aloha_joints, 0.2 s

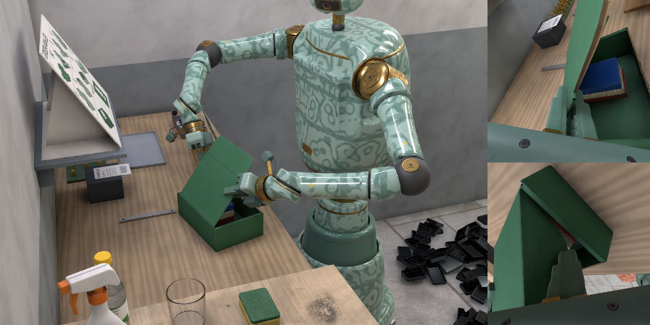R joints 92 25 -104 86 124 -57 91, 497 -6 119, -5 52 -85, -42 -78 -46, 0. L joints 38 63 -50 108 122 -33 -94, 498 195 152, 45 -79 -41, -74 -7 -67, 7. Torso joints 349. Base. Camera 964 1419 917, -34 -82 -46, -92 39 -2
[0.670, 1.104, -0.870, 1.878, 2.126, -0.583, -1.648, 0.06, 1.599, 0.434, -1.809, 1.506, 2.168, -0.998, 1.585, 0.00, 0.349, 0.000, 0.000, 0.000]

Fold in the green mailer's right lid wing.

[0.661, 1.099, -0.863, 1.875, 2.131, -0.578, -1.664, 0.04, 1.601, 0.441, -1.807, 1.512, 2.172, -1.001, 1.584, 0.00, 0.349, 0.000, 0.000, 0.000]
